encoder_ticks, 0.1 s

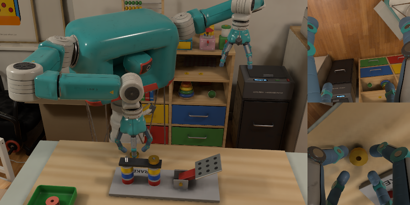R joints 91 57 -78 104 96 -84 94, 470 -195 44, 0 -1 -100, 89 -46 0, 43, tips 0 -28 123, 29 0 123, 0 28 123, -29 0 123. L joints 93 91 -60 126 -64 98 -31, 353 322 182, 0 0 -100, 0 -100 0, 126, tips 0 73 123, 73 0 123, 0 -73 123, -73 0 123. Torso joints 296. Camera 1215 -562 684, -75 44 -50, 52 86 -2
3083,2697,1161,3237,3135,1089,3113,43,0,-28,123,29,0,123,0,28,123,-29,0,123,3106,3088,1363,3477,1316,3162,1692,126,0,73,123,73,0,123,0,-73,123,-73,0,123,296

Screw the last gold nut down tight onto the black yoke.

3066,2692,1159,3235,3119,1097,3011,32,0,-24,123,24,0,122,0,23,122,-24,0,122,3106,3088,1363,3477,1316,3162,1692,126,0,73,123,73,0,123,0,-73,123,-73,0,123,296
